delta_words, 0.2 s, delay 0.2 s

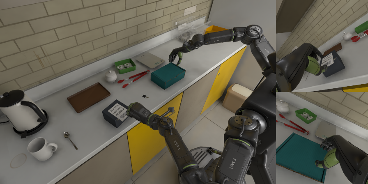R 248 625 953, -23 96 -18, -62 0 78, 49, tips 15 13 125, 21 78 125, 4 77 125, -12 77 122, -27 82 110. L -49 628 499, -51 75 42, 58 66 -48, 15, tips 15 -26 124, 15 -68 125, 6 -44 75, -10 -40 66, -22 -39 60. Base. Camera 747, -2 69 72, 100 3 0

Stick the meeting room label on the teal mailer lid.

R right 2 up 5 away 49 tipnear 4 tipright 2 close 14t500507500i500492500m500492500r500492500l500496500 L left 11 down 34 near 10 tipaway 1 ccw 1 tipleft 1 open 1t500500500i500500500m500500499r500500500l500500500 B500500500
